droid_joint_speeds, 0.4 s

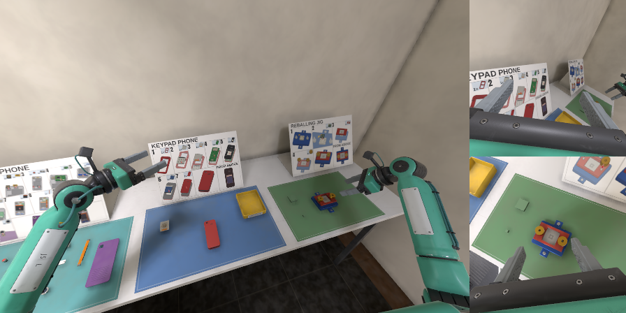R joints 9 42 22 93 67 -95 130, 549 -548 972, 42 38 -82, 68 -74 0, 75. L joints 17 38 -9 121 -105 41 -12, 603 195 1168, 68 -73 -7, -72 -68 14, 110. Torso joints 720. Base. Camera 138 -13 1523, 77 -11 -63, -14 -99 0

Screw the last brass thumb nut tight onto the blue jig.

[-0.11, -0.16, 0.45, -0.23, 0.46, 0.08, -0.45, 0.32, 0.00, 0.00, 0.00, 0.00, 0.00, 0.00, 0.00, 0.00, 0.000, 0.000, 0.000, 0.000]
